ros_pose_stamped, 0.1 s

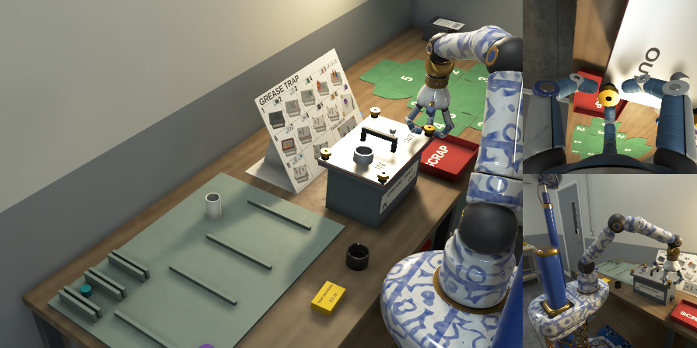R 363 -415 178, -2 0 -100, 98 -20 -2, 38, tips 0 -27 132, 23 13 132, -23 13 133. Base. Camera -135 978 1057, 50 -64 -59, -79 -61 -1
pose: {position: {x: 0.3626, y: -0.4150, z: 0.1780}, orientation: {x: -0.775, y: -0.632, z: 0.005, w: 0.006}}
gripper: {position: 0.0376}
thumb: {thumb_x: 0.0000, thumb_y: -0.0266, thumb_z: 0.1324}
index: {index_x: 0.0234, index_y: 0.0132, index_z: 0.1320}
middle: {middle_x: -0.0233, middle_y: 0.0135, middle_z: 0.1326}
base: {forward: 0.0000, left: 0.0000, turn_left: 0.000}

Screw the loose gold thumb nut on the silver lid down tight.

pose: {position: {x: 0.3622, y: -0.4151, z: 0.1779}, orientation: {x: -0.614, y: -0.789, z: 0.001, w: 0.005}}
gripper: {position: 0.0374}
thumb: {thumb_x: 0.0000, thumb_y: -0.0262, thumb_z: 0.1323}
index: {index_x: 0.0240, index_y: 0.0133, index_z: 0.1322}
middle: {middle_x: -0.0235, middle_y: 0.0137, middle_z: 0.1320}
